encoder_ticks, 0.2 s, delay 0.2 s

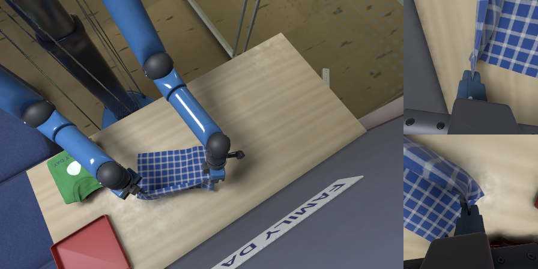R joints -20 16 80 -4 -89 -2, 541 -65 104, 15 -2 -99, 37 -92 8, 2. L joints 4 29 61 14 -74 -122, 675 210 126, 31 -21 -93, -84 39 -37, 2. Torso joints 801. Base. Camera 721 128 993, -25 15 -96, 54 84 0
1821,2230,2960,2001,1040,2020,2,2098,2381,2747,2206,1211,663,2,801,0,0,2048

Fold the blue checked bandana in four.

1799,2209,2981,1999,1029,2047,0,2123,2339,2787,2232,1223,628,0,801,0,0,2048
